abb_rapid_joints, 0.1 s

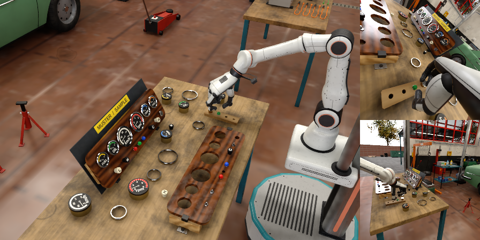R joints 3 2 118 29 46 -84, 570 81 47, -1 -1 -100, 75 67 -1, 15, tips 24 41 154, 25 92 156, 9 62 105, -14 57 94, -31 56 84. Torso joints 391. Base. Camera 227 1493 1114, 29 -73 -62, -92 -39 3
MoveAbsJ [2.9,2.3,118.0,28.6,46.0,-84.1], vmax, fine, tool0;
g_MoveTo 15.2;
Set_thumb [24.1,40.7,154.3];
Set_index [24.7,92.3,156.2];
Set_middle [9.3,62.2,104.8];
Set_ring [-13.8,57.3,94.2];
Set_little [-30.5,55.7,84.4];
Set_torso [390.8];
Set_base [0.0,0.0,0.0];

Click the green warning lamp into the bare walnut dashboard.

MoveAbsJ [2.9,4.2,118.6,31.9,45.8,-89.3], vmax, fine, tool0;
g_MoveTo 14.6;
Set_thumb [24.2,40.8,154.3];
Set_index [24.6,92.2,156.1];
Set_middle [9.2,61.8,104.3];
Set_little [-29.8,55.8,84.2];
Set_base [0.0,-0.1,0.0];
